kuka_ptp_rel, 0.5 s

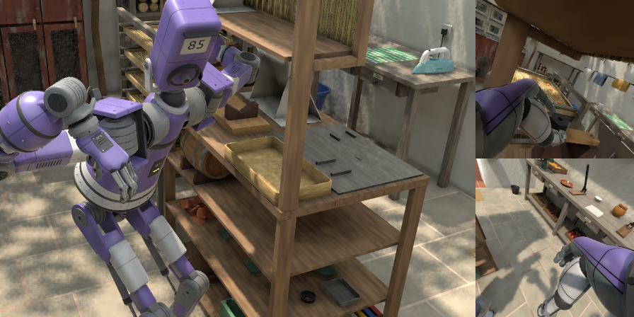R joints 126 116 -47 128 -58 99 -156, 238 -367 259, -18 18 -97, 98 5 -17, 80, tips 15 -1 124, 21 95 125, 4 94 125, -12 95 122. L joints 97 95 100 93 -19 -84 -10, -287 703 302, 28 84 -46, 89 -41 -21, 21, tips 15 -22 124, 15 -71 125, 7 -43 64, -10 -41 57. Torso joints 362. Base. Camera 1037 -1126 864, -48 76 -44, 83 55 5

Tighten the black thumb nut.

R: PTP_REL {A1 0.14, A2 0.27, A3 -0.10, A4 0.06, A5 0.10, A6 -0.01, A7 -0.19}
L: PTP_REL {A1 -6.37, A2 -20.53, A3 -6.06, A4 2.52, A5 -43.13, A6 36.21, A7 53.12}
L: GRIP(18.0)
L: SET_thumb({thumb_x -0.1, thumb_y -2.1, thumb_z 0.1})
L: SET_index({index_x 0.2, index_y 0.9, index_z 0.1})
L: SET_middle({middle_x -1.0, middle_y 0.4, middle_z 9.6})
L: SET_ring({ring_x 0.0, ring_y 1.0, ring_z 9.1})
